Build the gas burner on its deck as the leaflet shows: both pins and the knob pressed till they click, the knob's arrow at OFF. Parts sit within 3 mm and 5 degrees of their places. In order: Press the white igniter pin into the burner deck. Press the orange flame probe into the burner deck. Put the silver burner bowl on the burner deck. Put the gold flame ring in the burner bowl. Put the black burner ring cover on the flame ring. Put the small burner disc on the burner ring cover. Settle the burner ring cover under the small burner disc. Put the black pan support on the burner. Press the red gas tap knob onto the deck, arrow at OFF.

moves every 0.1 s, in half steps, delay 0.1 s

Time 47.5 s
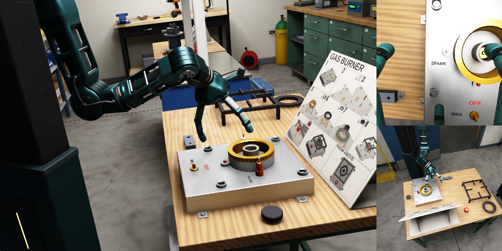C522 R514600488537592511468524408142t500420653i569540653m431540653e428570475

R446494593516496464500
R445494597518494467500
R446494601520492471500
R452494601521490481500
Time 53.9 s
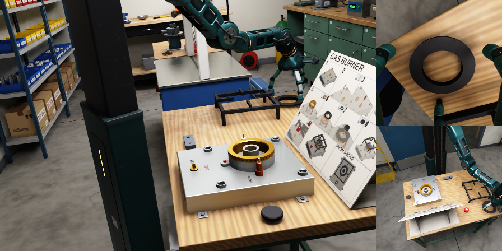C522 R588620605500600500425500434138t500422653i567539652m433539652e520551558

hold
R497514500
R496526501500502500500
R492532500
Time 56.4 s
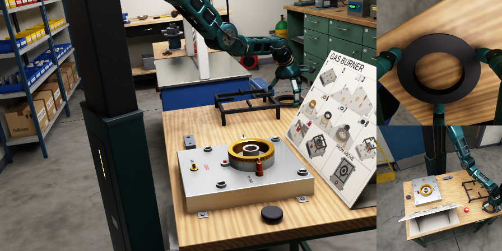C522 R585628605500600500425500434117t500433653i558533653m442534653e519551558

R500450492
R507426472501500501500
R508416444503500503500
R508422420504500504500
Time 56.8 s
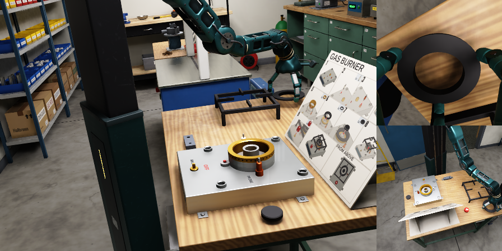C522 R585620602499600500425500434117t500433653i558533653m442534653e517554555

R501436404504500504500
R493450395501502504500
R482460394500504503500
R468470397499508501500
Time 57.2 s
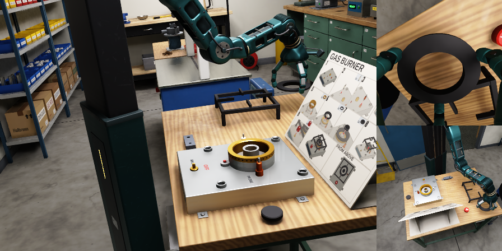C522 R585606584497600503424500435117t500433653i558533653m442534653e513559545

R455476398499510501500
R445482401497512500500
R440486403496514498500
R438490402496514498500
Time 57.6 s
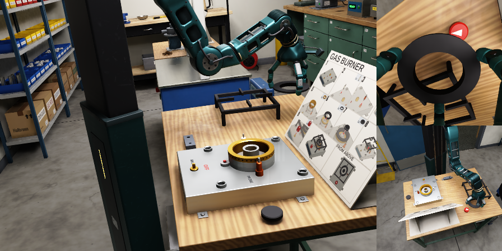C522 R576601563498600503420500440117t500433653i558533653m442534653e503565535

R439492401496516498500
R441494400497516500500
R446494400497516500500i482488501
R449494397497516500500i482488501
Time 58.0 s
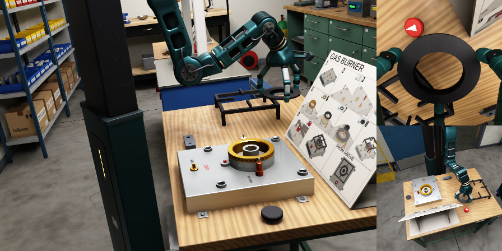C522 R564600543500600501414500449117t500433653i558533653m442534653e489570529

R452494395497516500500i482488501
R454494393499516501500i482488501
R454494393499516501500i482488500
R455494395499518501500i482488500
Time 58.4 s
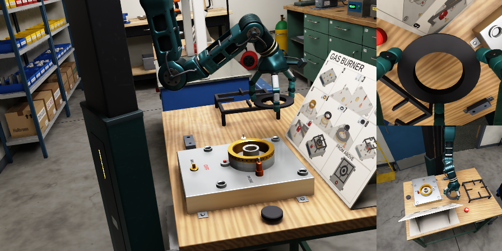C522 R553599521500600501409501459117t500433653i557533653m442534653e479571526

R455494395499518501500i482488500
R455494395499516501500i482488500
R455496395499516501500i482488500
R456498393499516501500i482488500
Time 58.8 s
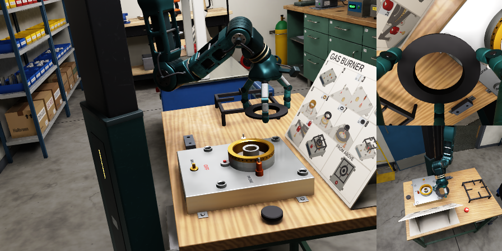C522 R543598500500600501405500470117t500433653i557533653m442534653e477571526

R456498393499516501500i482488500
R456500393499514501500i482488500
R459504399499514501500i482488500
R465516418499512501500i482487500
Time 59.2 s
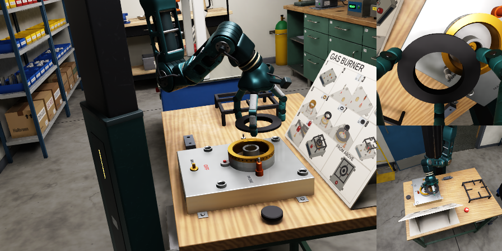C522 R534598478500600501402500481117t500433653i557533653m442534653e480570520

R475524447499508501500i482487500
R487516474i482487500
R496504493i482487500
Ri482487500
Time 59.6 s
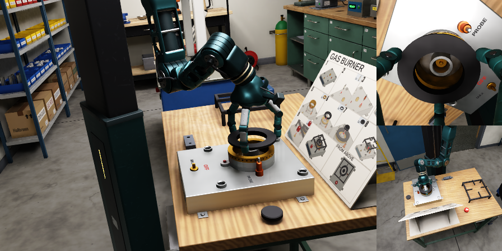C522 R528602466500600501401500487117t500433653i557533653m442534653e480570516

R501498501i482487500
Ri482487500
R497504500i482487500
R494510500i482487500
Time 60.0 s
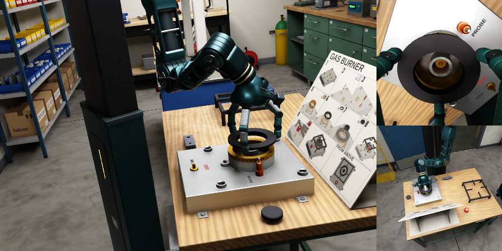C522 R528602466499600500401499487117t500433653i557533653m442534653e481570516

R494516500i482487500
R497518500i482487500
R499520501499500499500i483487500
R499518501i483487500
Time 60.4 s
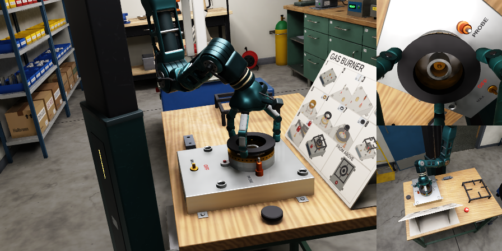C522 R528605465499600500401499487117t500433653i557533653m442534653e480570517

R500512500i483487500
Ri483487500
Ri483487500
Ri483487500m518489501
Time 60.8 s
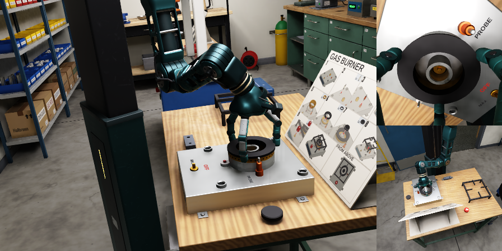C522 R528608466500600500401500487117t500433653i557533653m442534653e479570518

R500502500t500510501i487490501m514492501
Rt500503501i496497501m505497501
R500500500t500499500i501500500m499500500
Rt500499500i501501500
R500500500t500498500i501501500m499501500
R500498500t500498500i502501500m498501500
R500494500t500499500i501500500m499501500
R499476499497500497500
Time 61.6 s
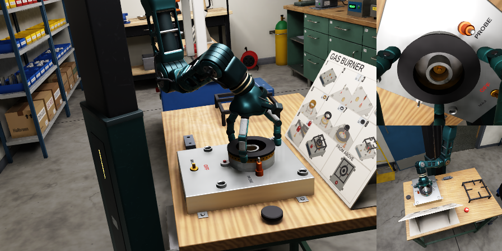C522 R528608466500600500401500487124t500429653i560535653m439535653e479570518

R499458496493500495500t500504500i499499500m502499500
R496452490484498488500t500505500i497498500m504498500
R495456486475496482500t500505500i495497500m506496500
R494462484470494479500i497498500m504498500
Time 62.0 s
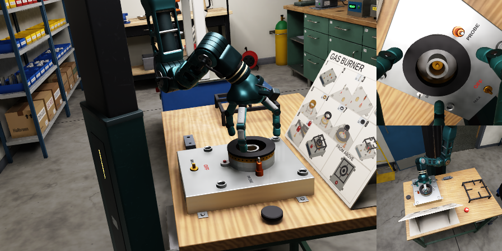C522 R527600464506599491401505486118t500433653i558534653m441534653e479570519

R494466481468494480500t500504500i495497500m505497500
R495470480468494480500t500508500i492495500m504498500
R494474479468494480500t500509500i490495500m506497500
R495476477468494480500t500508500i491495500m509495500
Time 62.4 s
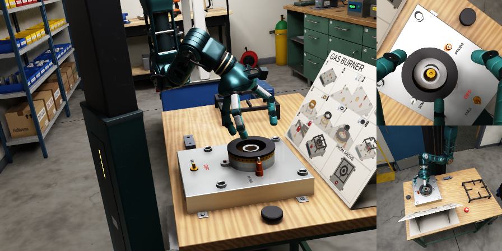C522 R527592459521593470403515479103t500440653i551529653m447531652e474571526

R495478474467494482500t500506500i495497500m510494500
R496482471465494483500t500505500i496498500m510494500
R496486466467492487500t500506500i494497500m510494500
R499498449473490497500t500507500i491495500m504497500
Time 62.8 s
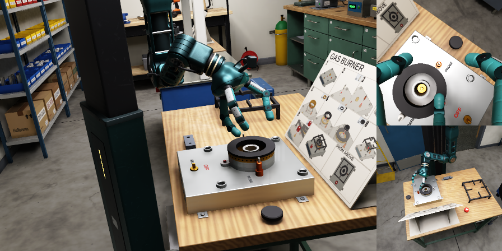C522 R526588453534580450407521470084t500448653i544525653m458524653e471571534

R504512434481488509500t500510500i496497500m504497500
R510528431501488518500t500505500i495497500m503498500
R513540437517490525500i499499500m501500500
R514544444526492525500t500504499i493496499m506497499
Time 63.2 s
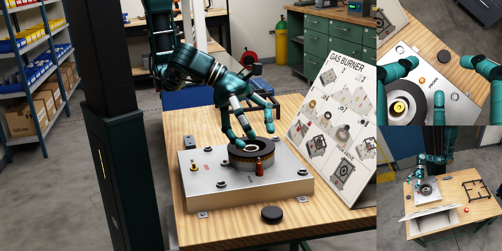C522 R527591440533579447409512461068t500457653i537521653m464521653e474571526

R513544452530494524500t500503500i498499500m501499500
R513542458532496523500t500505499i494497499m506497499
R512542459532496523500t500499500i501501500m499501500
R512542459530496521500t500499500
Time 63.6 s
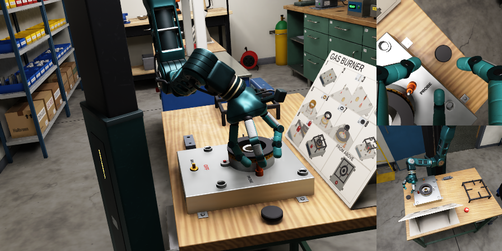C522 R529601431520592467409505459059t500461652i532519652m467519652e481568505

R512542459530496521500
R512544462530496518500
R511548465530496518500
R508552473523498514500
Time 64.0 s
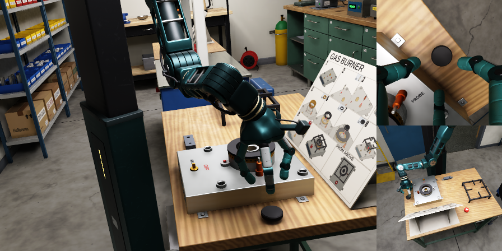C522 R531611423507599489410502457063t500460652i534520652m465520652e488559486

R505556482515498511500
R502542493508498506500
R499518499
R499504501
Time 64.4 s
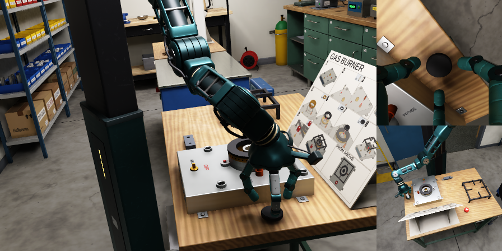C522 R532620420500600500411500455063t500460652i534520652m465520652e494548473

hold
hold
R500510503
R500522503
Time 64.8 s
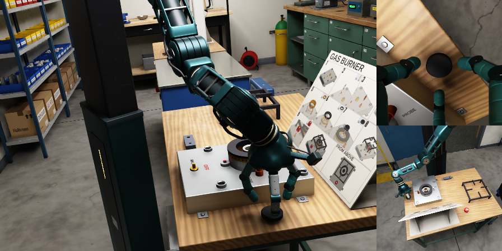C522 R532620420500600500411500455063t500460652i534520652m465520652e494548472

R499528501
R500526500500502500500t500502500i499499500m501499500
R500520500t500505500i496498500m504498500
R500512500500500500500
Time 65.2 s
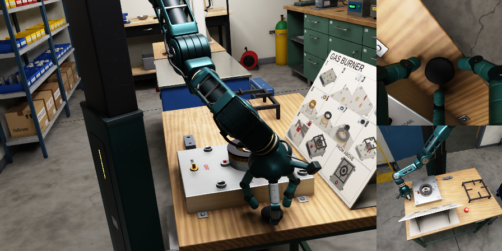C522 R532626420500600500410500456062t500461652i534520652m466520652e494546471

R500506500t500505500i496498500m504498500
Rt500505500i496498500m504498500
Rt500505500i496498500m504498500
R500500500t500505500i496498500m504498500
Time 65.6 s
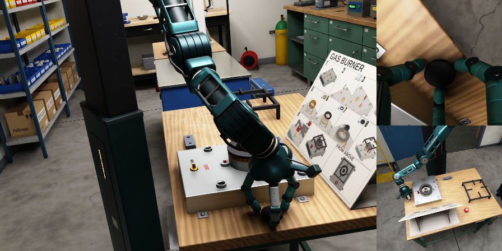C522 R532627420500600500410500456050t500468652i529517652m471517652e495545470

Rt500505500i496498500m503498500
Rt500499500i500500501m503498500
Rt500502499i498499499m501500500
Rt500506498i492496497m506497498
Rt500511497i487493495m511494496
Rt500512496i485492494m513492495
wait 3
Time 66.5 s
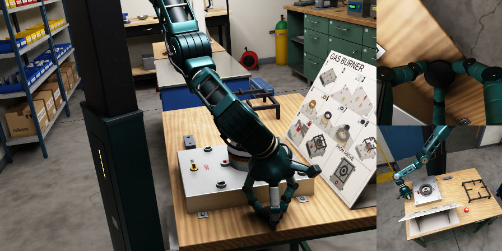C522 R532627420500600500410500456042t500471652i526515652m474515652e495545470

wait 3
R499476501
R498452504
R499432517501504501500
R500422533503508503500
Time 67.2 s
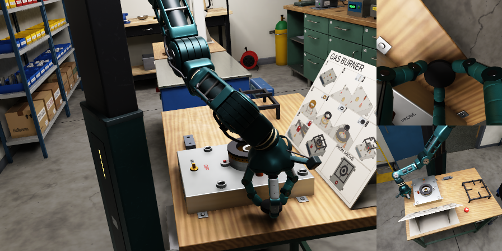C522 R532621420500600500410500456042t500471652i526515652m474515652e494548473

R498418554503510503500
R496422569501510501500
R494430579500512500500
R492436583500514500500
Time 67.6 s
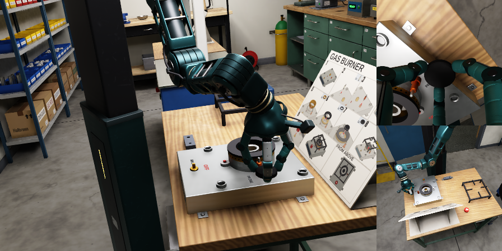C522 R531605432499600501407499463042t500471652i526515652m474515652e491557484

R489454592500512500500
R487474599500510500500
R487496604
R490508599501504499500
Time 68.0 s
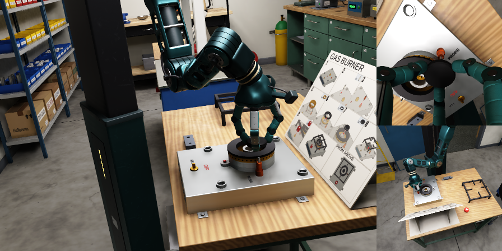C522 R529596451499600499404499471042t500471652i526515652m474515652e487565499

R492524578
R495534548
R498526524
R500510506
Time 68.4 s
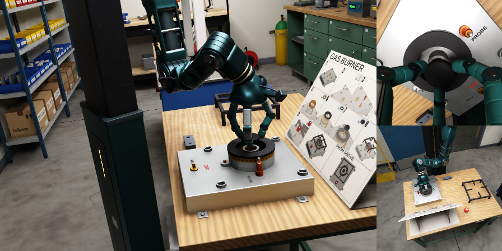C522 R527602466500600500404500472042t500471652i526515652m474515652e482569513

hold
hold
R499506499
R499512499499500499500
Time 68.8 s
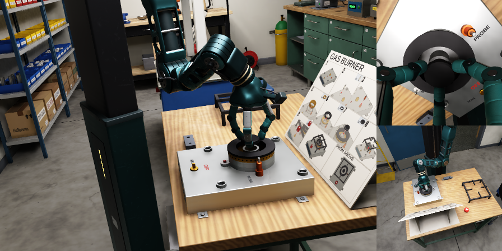C522 R528602466500600500404500472042t500471652i526515652m474515652e481570514

R499516499
R500516500
R500514500
R500512500
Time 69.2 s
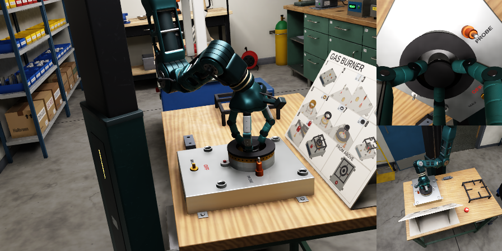C522 R527606465500600500404500472042t500471652i526515652m474515652e480570515

R500508500i488492495m513492495
hold
hold
R500502500t500506498i494496498m506496498
R500498500t500501500i499500500m501500500
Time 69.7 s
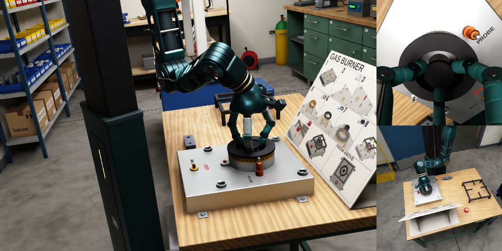C522 R528607466500600499404500472042t500471652i525515652m474515652e480570516

Rt500499500i501500500m499500500
R499496499t500499500i501501500m498501500
Rt500498500i502501500m498501500
R499494501t500501500i500500499m501500500
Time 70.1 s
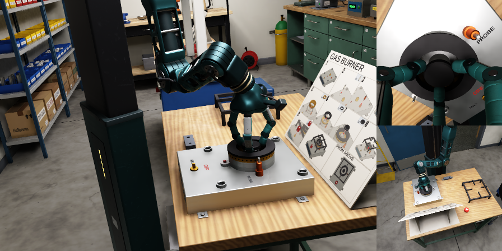C522 R528606466500600500404500472045t500469653i526515652m473516652e480570516

R501480510499498496500t500495499i505503500m496502500
R505464520498496491500t500489499i510506500m491505500
R508462541492494483500t500484500i515508501m486508500
R511470563488490473500t500483500i516509501m484509500
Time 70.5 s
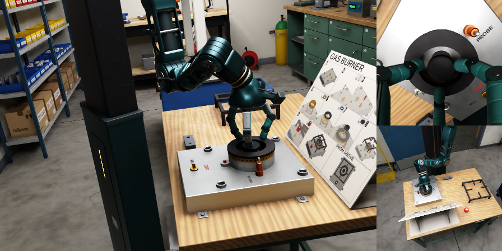C522 R528602467503600499405503470056t500463652i531518652m469518652e480570517

R512478576486486467500t500483500i516509500m483510500
R514484577486486467500t500483500i516509500m484509500
R517488574484486468500t500483500i516509500m484509500
R517490571484486468500t500482500i516509500m484509500
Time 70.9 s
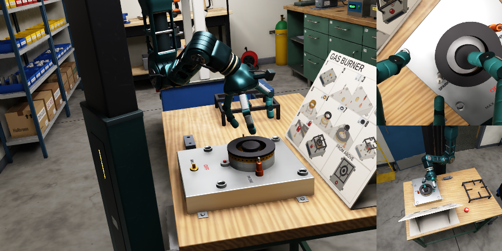C522 R531597481525596490410519461101t500441652i551529653m449529653e471571532

R518492573484486468500t500484500i515509500m485508500
R519496574484484468500t500491500i509505500
R521498576484482468500t500495500
R522502575486480470500t500499500
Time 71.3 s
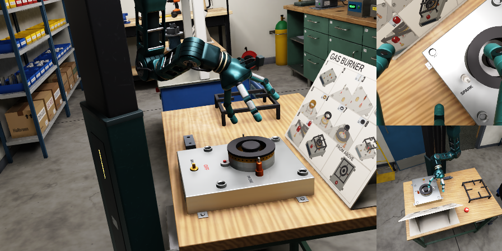C522 R536595496547587483420533449143t500421653i569540653m431540653e458567550

R529506573488476475500
R538508574492470483500
R542508573497466494500
R544508574500466506500
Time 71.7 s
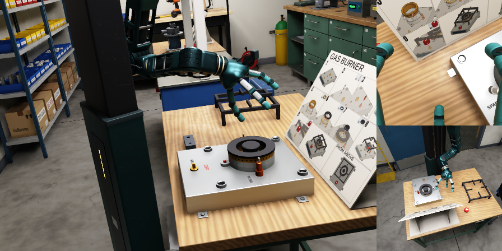C522 R543596512564576485437540434145t500419653i570540653m430541653e446562552

R539510578501470518500
R529510585502474526500
R519510589500478530500
R512510593499482534500
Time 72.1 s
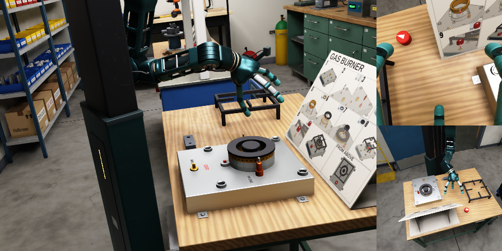C522 R550598528557582498449534421145t500419653i570540653m430541653e447566537

R507510594497486535500
R503512595498488537500
R500512598498488537500
R497512598497488538500
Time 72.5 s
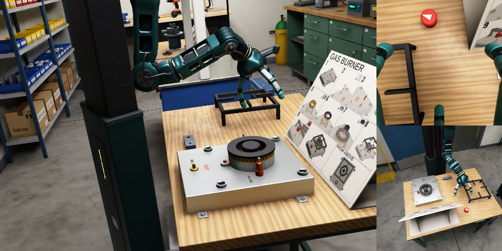C522 R552601548535594501451520415145t500419653i570540653m430541653e460570526

R496514596496490537500
R497518592497490535500
R497526573499492528500
R496532549499494520500
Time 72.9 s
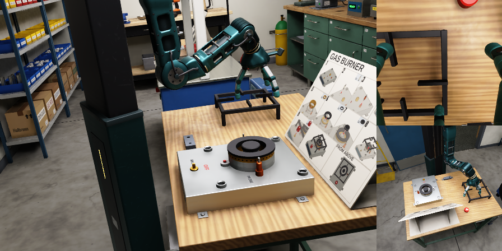C522 R551604568509600500454504411145t500419653i570540653m430541653e480571530

R498524524
hold
R500500500
hold
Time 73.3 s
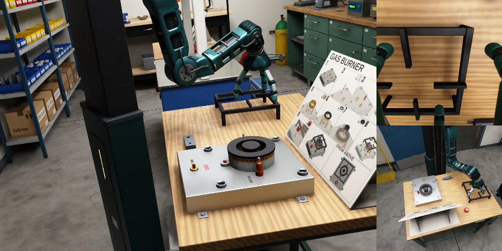C522 R550609575500600499456500410145t500419653i570540653m430541653e485570533

R500502500
R500514500501500501500
R500528500501502501500
R500532500
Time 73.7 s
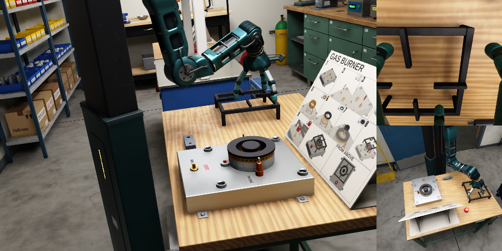C522 R550610575500600500456500410145t500419653i570540653m430541653e484570533

R500530500
R500522500
R500516500
hold
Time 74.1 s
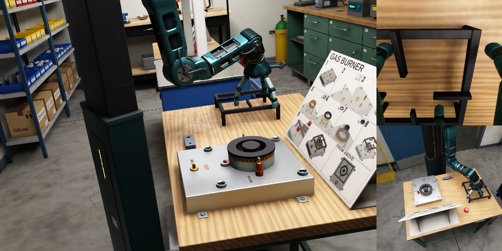C522 R550616575500600500456500410145t500419653i570540653m430541653e483570532

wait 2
Rt500505500i496498500m504498500
hold
Rt500504500m503498500
Rt500502500i497498500m503498500
Rt500502500i497498500m503498500
